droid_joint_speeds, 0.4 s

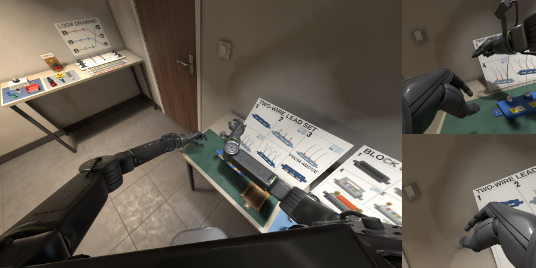R joints 19 26 -41 88 121 62 -24, 619 -233 179, 95 13 -30, 23 -90 36, 6, tips 12 26 105, 13 52 106, 6 37 62, -8 34 55, -18 33 50. L joints 54 15 -89 53 -6 26 92, 561 -75 95, -7 -68 -73, -65 58 -49, 8, tips 13 -24 105, 13 -54 105, 5 -37 62, -8 -34 55, -18 -33 50. Torso joints 831. Base. Camera 128 -8 696, 63 -7 -77, -11 -99 0

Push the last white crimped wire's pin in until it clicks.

[0.01, -0.03, 0.00, -0.08, -0.04, -0.02, 0.05, 0.93, 0.000, 0.000, 0.000, 0.000, 0.000, 0.000, 0.000, 0.000, 0.000, 0.000, 0.000, 0.000, 0.000, 0.000, 0.000, 0.00, -0.01, 0.00, -0.02, 0.00, 0.01, 0.00, 0.89, 0.000, 0.000, 0.000, 0.000, 0.000, 0.000, 0.000, 0.000, 0.000, 0.000, 0.000, 0.000, 0.000, 0.000, 0.000, -0.001, 0.000, 0.000, 0.000]
